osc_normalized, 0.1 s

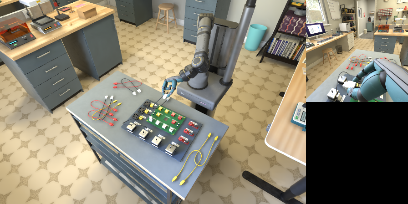R 464 18 1097, 72 9 -68, 7 -100 -6, 6, tips 13 26 104, 13 52 105, 6 37 53. Base. Camera 1006 405 1758, -51 -45 -73, -62 78 -5

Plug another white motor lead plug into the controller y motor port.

[0.000, 0.000, 0.000, 0.000, 0.000, 0.000, 1.00, 0.000, 0.000, 0.000, 0.000, 0.000, 0.000, 0.000, 0.000, 0.000, 0.000, 0.000, 0.000]
